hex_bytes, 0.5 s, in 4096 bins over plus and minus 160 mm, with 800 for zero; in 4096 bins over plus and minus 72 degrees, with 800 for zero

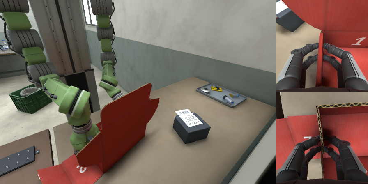R -177 461 304, 1 100 0, 69 -1 72, 0, tips 18 -5 146, 18 9 146, -18 6 146, -18 -8 146. L 7 442 444, 59 65 -47, -65 5 -75, 5, tips 19 8 145, 18 -13 145, -18 -12 144, -18 10 143. Base. Camera 488, 0 50 87, 100 -1 0

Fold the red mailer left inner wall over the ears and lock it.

80480080F800800800FFF7FF7F380B80080080080080080080080080080B8037FD800800800FFF8018278178007C98178007B781A800841817800800800
